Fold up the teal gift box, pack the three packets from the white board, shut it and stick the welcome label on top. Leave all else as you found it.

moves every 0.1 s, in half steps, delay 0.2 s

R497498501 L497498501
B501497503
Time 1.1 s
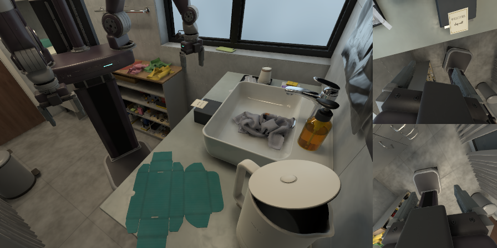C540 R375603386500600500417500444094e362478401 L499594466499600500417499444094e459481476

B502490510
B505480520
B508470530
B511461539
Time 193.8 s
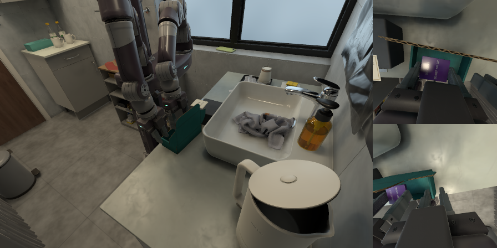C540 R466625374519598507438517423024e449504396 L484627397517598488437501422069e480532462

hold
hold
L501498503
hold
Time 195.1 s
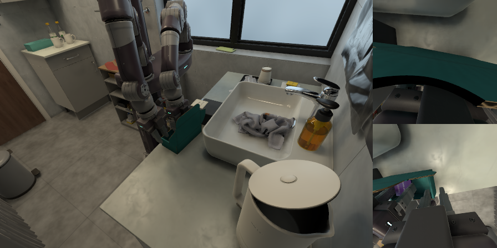C540 R466625374519598507438517423024e449504396 L487638395516598488437501423069e481541458

L499504502498500499510
hold
hold
hold
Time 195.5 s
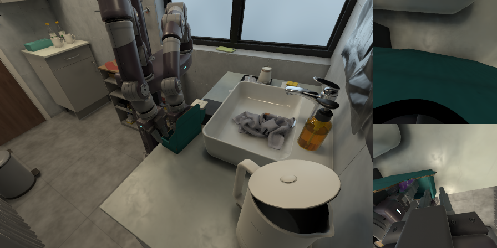C540 R466625374519598507438517423024e449504396 L487641395516598487437500423074e481542458

L498490504
L496444509
L495394517
L506368522
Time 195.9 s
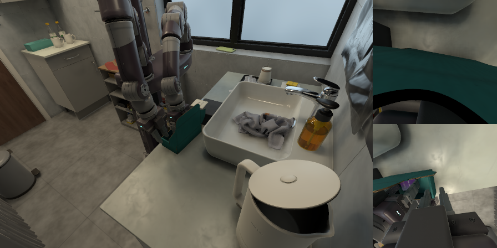C540 R466625374519598507438517423024e449504396 L487637396517598487437500423079e481539459

L521366522
L534368522
L545374522
L570398531
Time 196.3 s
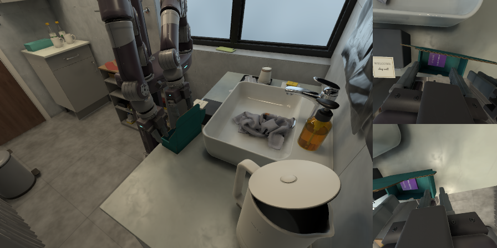C540 R466625374519598507438517423024e449504396 L490610399516598486437500423079e483521468

L593426541501498498500
L614458550501496498500
L625482555500494496500
L628496556500492496500
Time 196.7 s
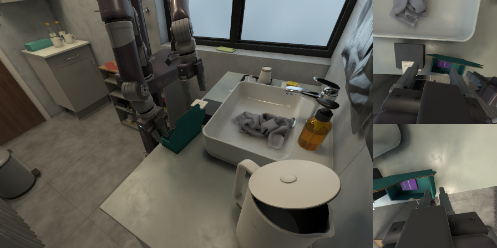C540 R466625374519598507438517423024e449504396 L504595405517598486437500422079e489512476

L628500556500492496500
L628498556500492496500
L628498556498492495500
L628498556499492493500
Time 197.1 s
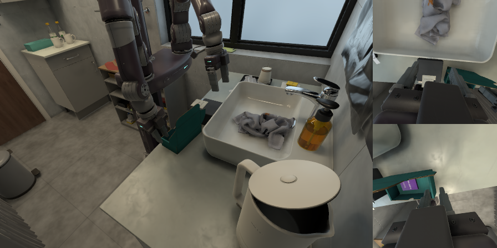C540 R466625374519598507438517423024e449504396 L530594416519597486441500419079e499508483

L628498556499492493500
L628498556498492495500
L628498556498494495500
L626498556498494495500
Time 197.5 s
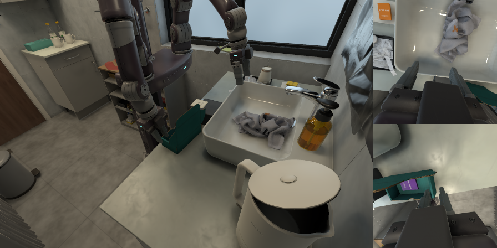C540 R466625374519598507438517423024e449504396 L556594427522596486445500416079e509507488

L628498556498492495500
L628498556498492495500
L628500556499492493500
L626502556499492493500
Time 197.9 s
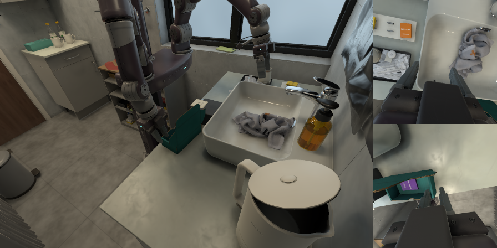C540 R466625374519598507438517423024e449504396 L582594438525596485449500414079e521510491

L624512557498492495500
L609542550498492495500
L592578540498492495500
L568606530498494495500
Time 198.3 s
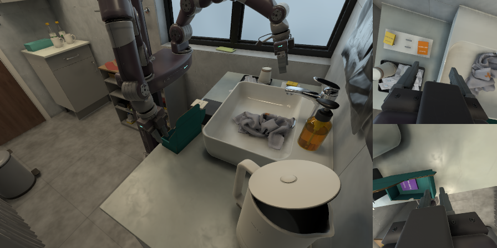C540 R466625374519598507438517423024e448504396 L608596448528595485454500411079e535518493

L549618524498494495497
L534612517499494493500
L525594513498494495500
L514554508
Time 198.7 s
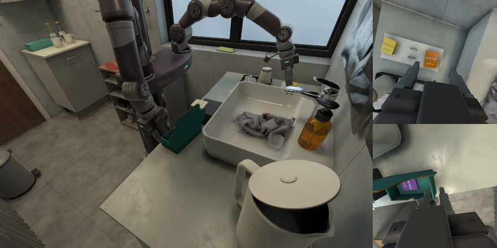C540 R466625374519598507438517423024e448504396 L621618454531594486458500409076e546533493

L505520504499498497500
hold
hold
hold
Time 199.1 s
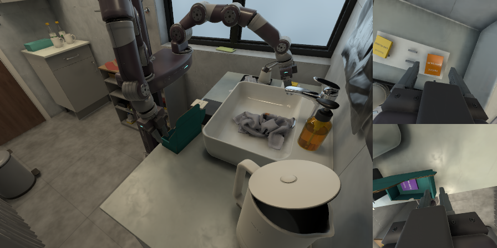C540 R466625374519598507438517423024e448504396 L623628455533593486460500408076e550542493

hold
L504524502
L506550501500502500497
L505560502
L504550502498502499497
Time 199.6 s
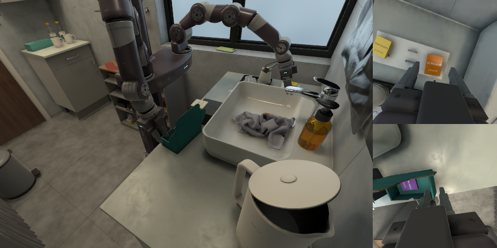C540 R466625374519598507438517423024e448504396 L624631455533593486460500408076e551546492

L499528502
L497508501501500498497
hold
L499498502500500500497
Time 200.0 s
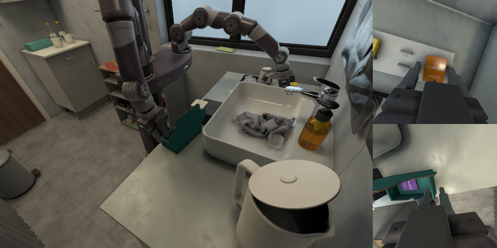C540 R466625374519598507438517423024e448504396 L624640455533593485459500409070e552551492

L499498502
L499498502500500500497
hold
L499498502498500499497
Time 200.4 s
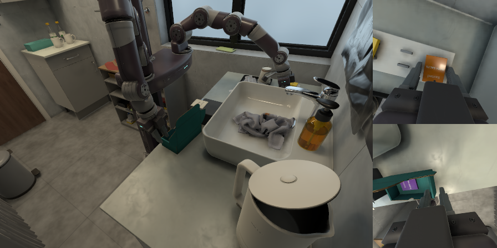C540 R466625374519598507438517423024e448504396 L624640455533593486459501409061e552551492

hold
L498498504500500500497
hold
L499498502500500500497
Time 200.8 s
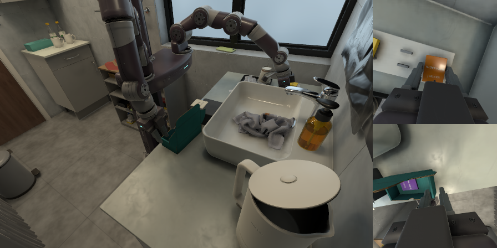C540 R466625374519598507438517423024e448504396 L624640454533593485459500409058e552551492

hold
L499498502500500500497
hold
L495490502
L480448506
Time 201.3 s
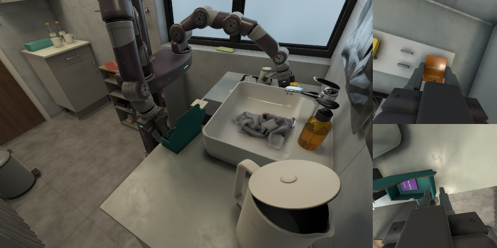C540 R466625374519598507438517423024e448504396 L624640455533593486459500409051e552551492

L463402510
L447378516
L434380517501502503500
L417392509502506505500
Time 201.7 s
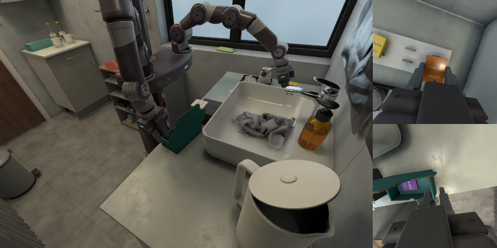C540 R466625374519598507438517423024e448504396 L621630455533593485459501409051e549541493

L404410499502506505500
L390440482502506505500
L378468464502506505500
L374488453502506505500
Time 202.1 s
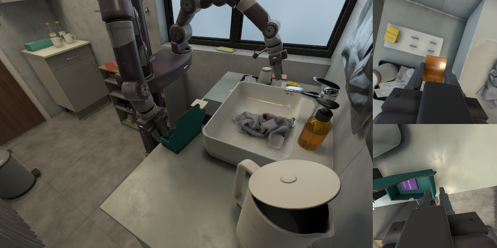C540 R466625374519598507438517423024e448504396 L605609457532594485456500410051e535519497

L373496451502506505500
L371500450502506505500
L371500450502506505500
L370500452502508505500
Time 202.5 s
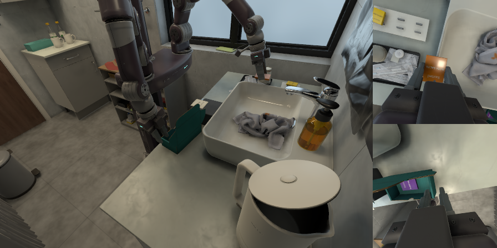C540 R466625374519598507438517423024e449504396 L577604447529595485452501412051e518509495

L370500452502508505500
L371500450502506505500
L371500450502506505500
L371500450502506505500
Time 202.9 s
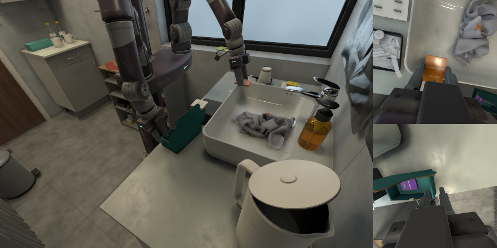C540 R466625374519598507438517423024e449504396 L551604436526595486449502414051e506507491

L371498450499508506500
L371498450499508506500
L370500452502506505500
L370500452502506505500
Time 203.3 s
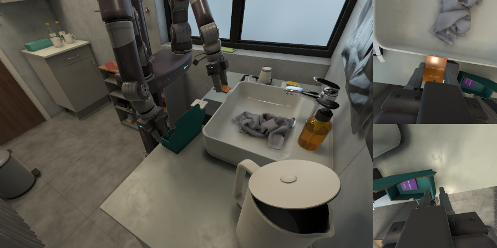C540 R466625374519598507438517423024e449504396 L525604425524596486445501417051e496507487

L371500450500506504500
L375506447500508504500
L383520444500508504500
L417556440501506507500
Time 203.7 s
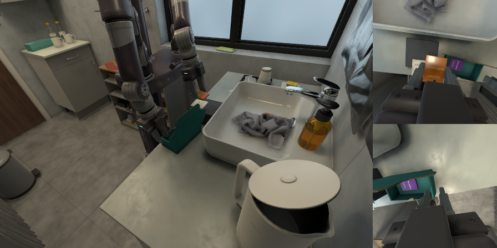C540 R466625374519598507438517423024e449504396 L502605416522597487442502418051e488510482

L458586438501506507500
L489596445500506504500
L505584459498506504500
L506550476
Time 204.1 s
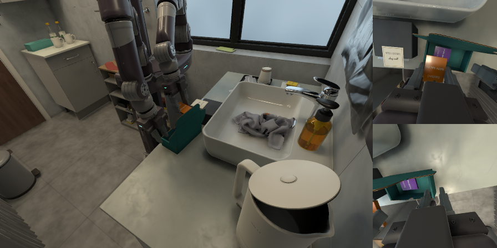C540 R466625374519598507438517423024e449504396 L485615404518598488439502421051e481521469

L503518493
L500502500
hold
L500504500
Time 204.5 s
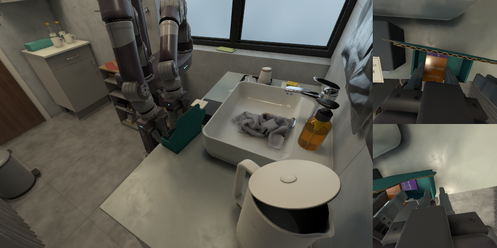C540 R466625374519598507438517423024e449504396 L486627398516598487437501423051e481530462

L502528495
L503554488
L505562489
L505552493
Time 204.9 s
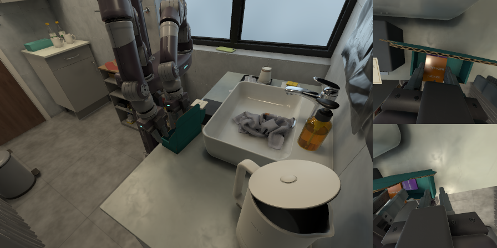C540 R466625374519598507438517423024e449504396 L486629397516598487437500423051e481532461

L503530499
L499508502498500499510
hold
hold
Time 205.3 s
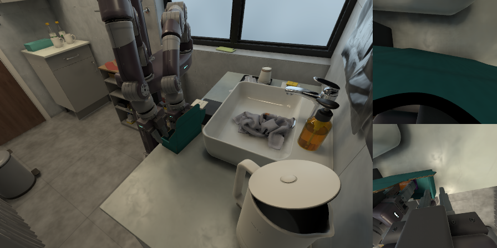C540 R466625374519598507438517423024e449504396 L487640395516598487437500423051e481541458

hold
L500490504
L498448514
L501402527
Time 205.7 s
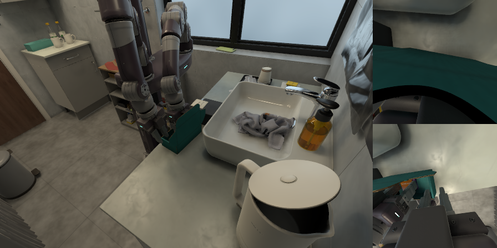C540 R466625374519598507438517423024e449504396 L487640395517598487437500423061e481541458

L519384546
L541390560
L562404569
L576418571
